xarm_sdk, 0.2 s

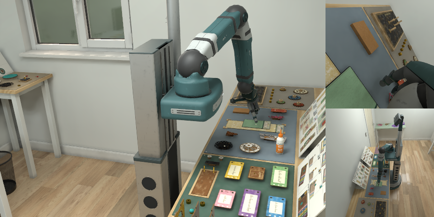R 265 509 48, 29 0 -96, 2 100 1, 73, tips 10 -14 122, 21 105 124, 6 43 70. Base. Camera 382 -1250 807, -31 87 -37, 95 32 -6
arm.set_servo_cartesian([264.5, 508.9, 47.7, 179.4, 16.9, 178.9])
arm.set_gripper_position(647)
arm.move_thumb(10.4, -14.0, 121.8)
arm.move_index(20.7, 104.6, 124.4)
arm.move_middle(6.2, 43.5, 70.4)
base.move(0.0, 0.0, 0.0)

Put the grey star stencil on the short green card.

arm.set_servo_cartesian([265.3, 507.9, 47.9, 179.5, 16.9, 178.8])
arm.set_gripper_position(638)
arm.move_thumb(13.5, -10.4, 122.8)
arm.move_index(18.2, 99.7, 124.4)
arm.move_middle(6.1, 43.5, 72.3)
